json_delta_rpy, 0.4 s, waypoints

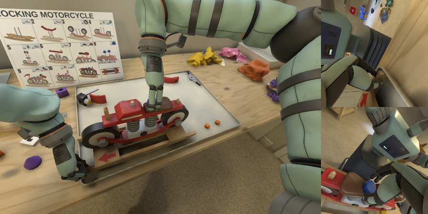R 467 -158 198, 0 1 -100, -93 36 1, 38, tips 13 14 104, 20 65 105, 5 65 105. L 415 53 32, -1 -34 -94, 100 -2 0, 1, tips 13 -30 104, 13 -49 105, 5 -38 53. Base. Head -25 31. Camera 238 -39 452, 58 -37 -73, -41 -90 13

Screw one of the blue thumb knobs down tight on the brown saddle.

{"right": {"position": {"x": 0.2, "y": 0.2, "z": -3.8}, "rotation": {"roll": -0.6, "pitch": -0.1, "yaw": 25.1}, "thumb": {"thumb_x": 0.1, "thumb_y": -0.4, "thumb_z": 0.0}, "index": {"index_x": -0.3, "index_y": -0.2, "index_z": 0.0}, "middle": {"middle_x": 0.0, "middle_y": -0.1, "middle_z": 0.0}}, "left": {"position": {"x": -0.1, "y": 0.1, "z": 0.2}, "rotation": {"roll": -0.5, "pitch": 0.1, "yaw": 0.3}, "grip": 0.00, "thumb": {"thumb_x": 1.5, "thumb_y": -15.9, "thumb_z": -6.0}, "index": {"index_x": 2.7, "index_y": 15.8, "index_z": -6.7}, "middle": {"middle_x": 0.0, "middle_y": 0.0, "middle_z": -0.1}}, "base": {"forward": 0.0, "left": 0.2, "turn_left": 0.0}}
